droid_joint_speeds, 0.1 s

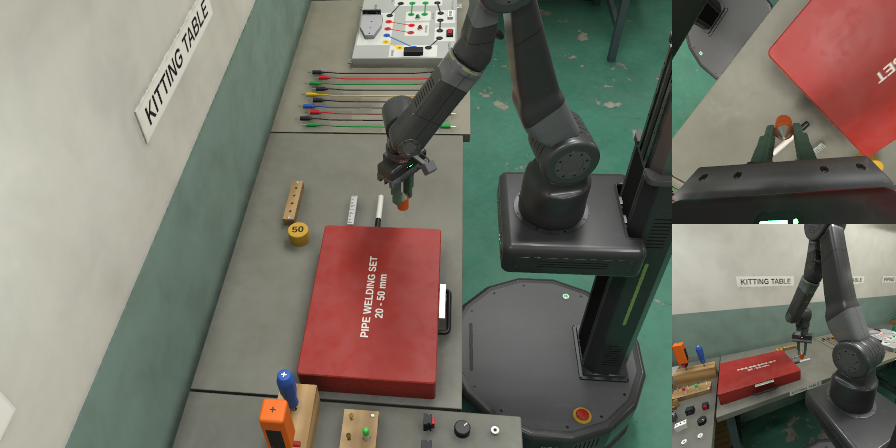R joints -12 29 116 0 34 53, 397 7 109, 1 0 -100, 65 76 1, 25. Torso joints 435. Base. Camera 313 1118 1191, 15 -68 -72, -99 -13 -9

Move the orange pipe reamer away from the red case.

[0.04, 0.47, 0.18, 0.03, -0.63, -0.11, 0.86, 0.001, 0.000, 0.000, 0.00]
